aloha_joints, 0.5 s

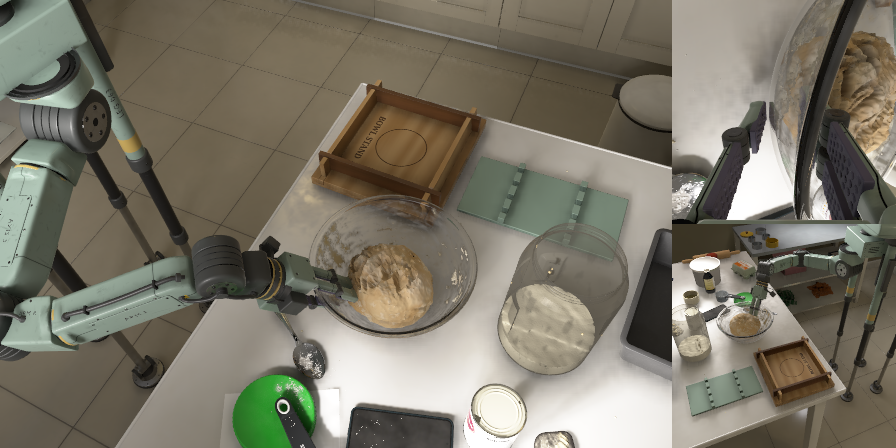R joints 68 75 -81 117 86 -65 82, 746 54 52, 38 54 -76, 43 62 65, 31. Torso joints 599. Base. Camera 1070 -301 912, -39 45 -81, 81 58 -6
[1.179, 1.311, -1.407, 2.044, 1.507, -1.126, 1.423, 0.26, 0.599, 0.000, 0.000, 0.000]

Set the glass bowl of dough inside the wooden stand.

[1.168, 1.278, -1.442, 2.029, 1.471, -1.084, 1.412, 0.00, 0.599, 0.000, 0.000, 0.000]
